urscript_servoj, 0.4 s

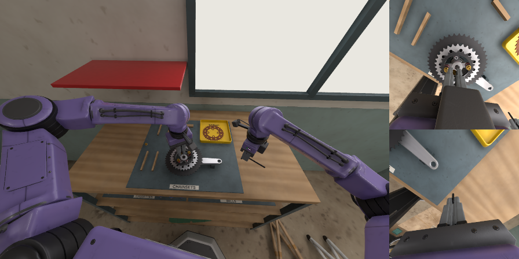R joints 79 40 108 108 -48 -129 -131, 470 -129 123, 0 0 -100, 89 -45 0, 4. L joints 119 45 63 116 -47 -92 130, 441 150 113, 0 1 -100, 62 -78 -1, 9. Torso joints 731. Base. Head 13 46. Camera 129 17 598, 68 15 -72, 22 -98 0
servoj([1.3805, 0.7067, 1.8860, 1.8782, -0.8443, -2.2557, -2.2917]) # right
rq_move(244) # right
servoj([2.0768, 0.7772, 1.0964, 2.0186, -0.8170, -1.5970, 2.2657]) # left
rq_move(232) # left
set_torso([0.731])
set_base([0.000, 0.000, 0.0000])
set_head([0.2199, 0.7998])

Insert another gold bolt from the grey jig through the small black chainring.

servoj([1.3781, 0.7061, 1.8863, 1.8775, -0.8472, -2.2543, -2.2932]) # right
rq_move(255) # right
servoj([2.1105, 0.6636, 1.0389, 2.0392, -0.8418, -1.4606, 2.7232]) # left
rq_move(255) # left
set_torso([0.732])
set_head([0.2184, 0.8005])
